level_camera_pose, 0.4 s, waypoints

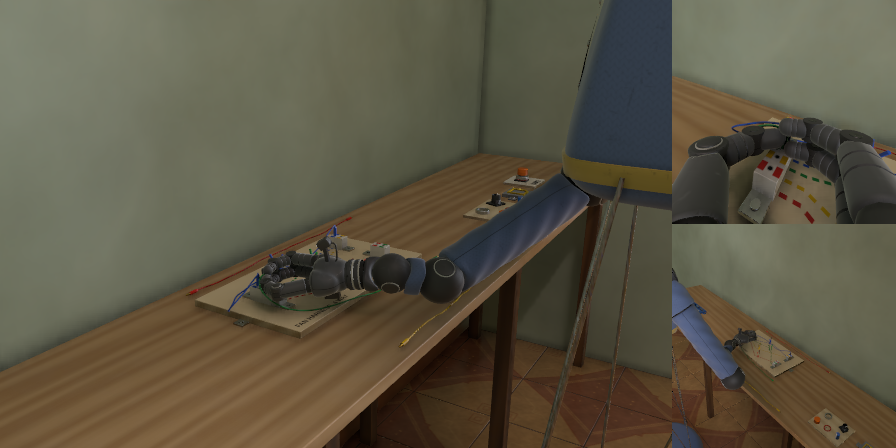R -148 539 1315, -96 13 23, 22 -12 97, 0, tips 0 -10 159, 15 3 158, -15 11 161. Base. Camera 604, 0 31 95, 100 0 0
R463635579404513523522488597000t500500500i500500500m500500500 B500500500

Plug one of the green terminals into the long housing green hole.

R467633578404513523522491597016t500490500i500516502m500507499
